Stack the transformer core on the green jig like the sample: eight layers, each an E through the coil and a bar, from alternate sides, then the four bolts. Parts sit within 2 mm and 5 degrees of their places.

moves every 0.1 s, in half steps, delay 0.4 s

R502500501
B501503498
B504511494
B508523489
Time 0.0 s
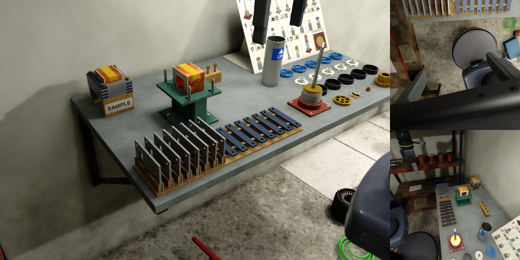C536 R533554401500600499567500574110e615487379

R495500497 B512534483
R495500497 B516543478
B519550475
B521556472
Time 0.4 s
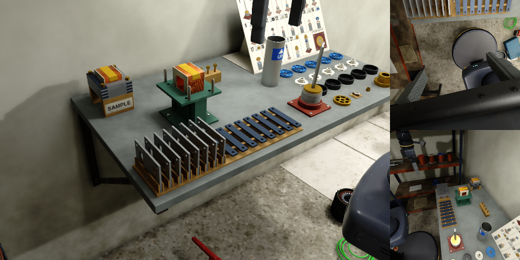C536 R531554401500600499568501574110e613487378

B523559470
B524561469
B523560469
B521556471
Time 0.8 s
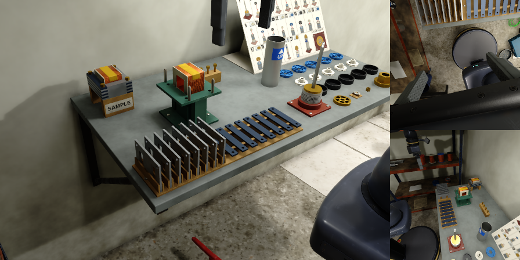C536 R514554398500600499573500569110e597487370

B519551474
B517545477
B514536481
B510526487
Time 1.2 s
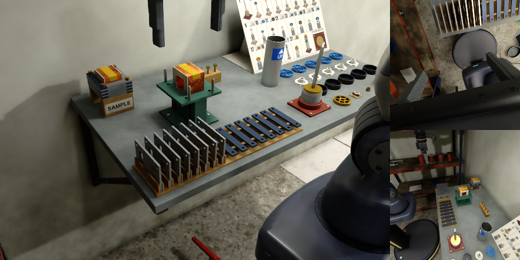C536 R492554396500600499579500562110e572487361

B505515493
hold
hold
hold
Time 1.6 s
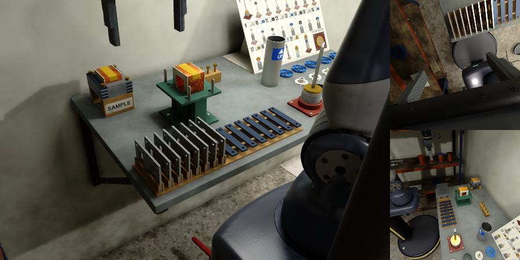C536 R477554396500600499583500556110e553487355

hold
R509518510500500500460
R524540524500500500460
R535560536500500500460
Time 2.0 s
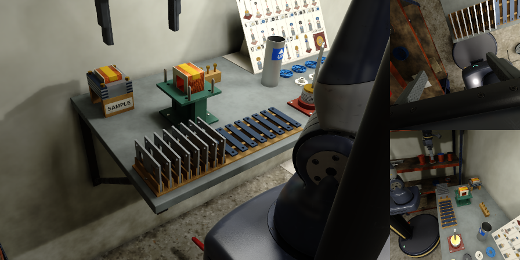C536 R475554396500600499583500556110e549487354

R542574544
R546582549
R548584549
R548584549500500500460
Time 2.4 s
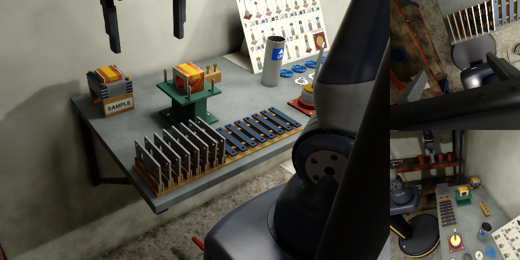C536 R478560399500600499583500556110e549487354

R548582549500500500460
R546582549502498499460
R545582547502498499460
R548584549500500500460
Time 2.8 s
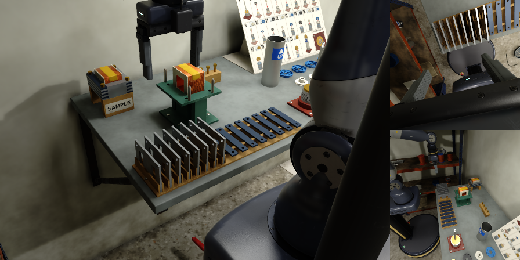C536 R488578409500600499583501556090e547487357

R545582547500500500460
R543584546502500499467
R539580541
R527568528
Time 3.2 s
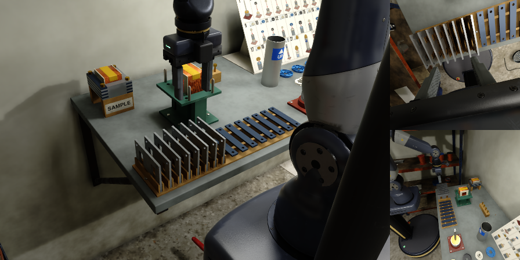C536 R498596420500600499583501556054e542488364

R512548511
R502526501
hold
hold
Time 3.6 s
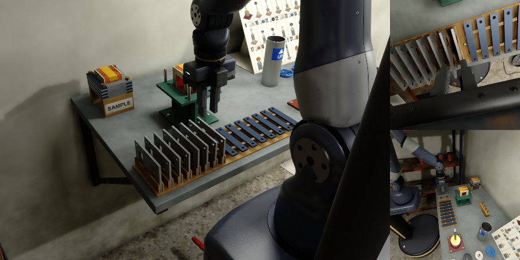C536 R507614429500600499583501556018e536492379

R502498499
hold
hold
hold
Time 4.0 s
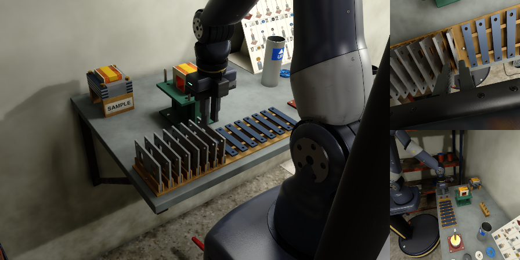C536 R507619430500600499583500556016e533494384

R502498501
hold
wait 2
R502514499
R504528499
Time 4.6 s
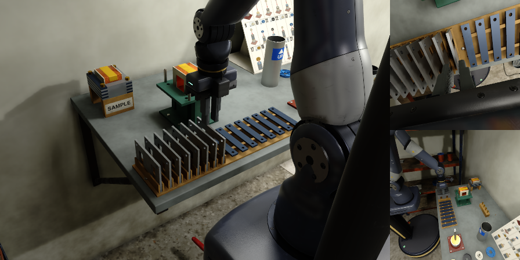C536 R508619430500600499583500556016e534494384

R504534499
R504530499
R504518499
hold
hold
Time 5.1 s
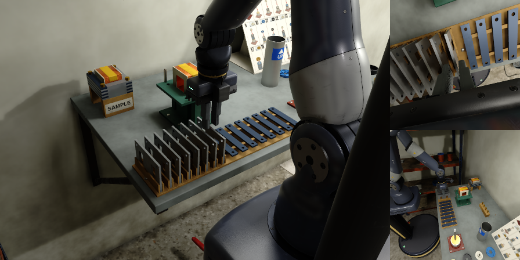C536 R508623430500600499583500556016e532495386

R500500500500502500484
hold
hold
hold
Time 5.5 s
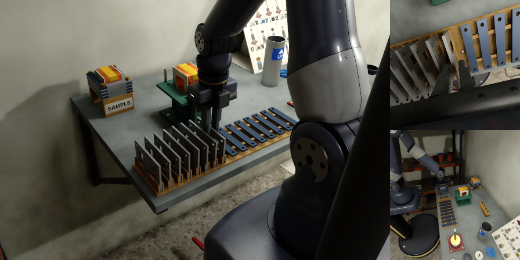C536 R508626430500600499583500556016e531497389

R502496499
R502484499
R502466499
R502446499
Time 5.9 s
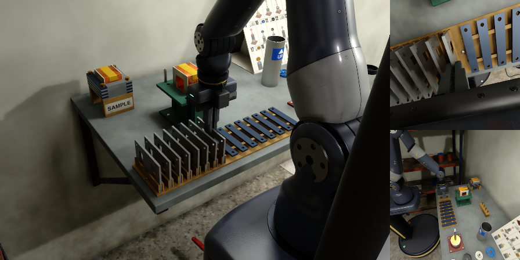C536 R508626430500600499583500555005e531497389

R499432498501500498500
R491438498507498488500
R480452497516498477500
R474462497521500471500
